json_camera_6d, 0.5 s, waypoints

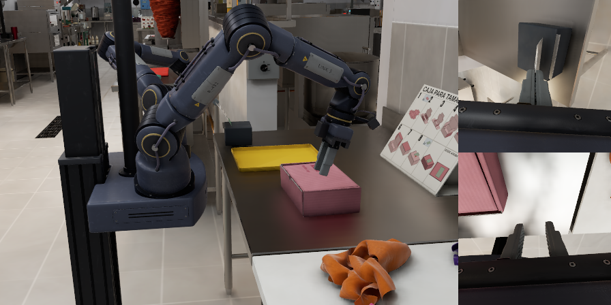R 232 39 1276, -28 93 23, 15 28 -95, 30. L -56 -209 2089, 66 71 24, -75 64 15, 0. Base. Camera 1366, -2 -96 -28
{"right": {"position": [0.232, 0.039, 1.276], "rotation": [0.947, 0.231, 0.222, 0.153, 0.283, -0.947], "gripper": 0.030}, "left": {"position": [-0.056, -0.209, 2.089], "rotation": [0.048, 0.282, -0.958, -0.750, 0.644, 0.152], "gripper": 0.000}, "base": [0.000, 0.000, 0.000]}

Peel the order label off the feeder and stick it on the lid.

{"right": {"position": [0.232, 0.039, 1.276], "rotation": [0.947, 0.231, 0.223, 0.153, 0.284, -0.946], "gripper": 0.030}, "left": {"position": [-0.057, -0.232, 2.082], "rotation": [0.039, 0.284, -0.958, -0.753, 0.638, 0.159], "gripper": 0.000}, "base": [0.000, 0.000, 0.000]}
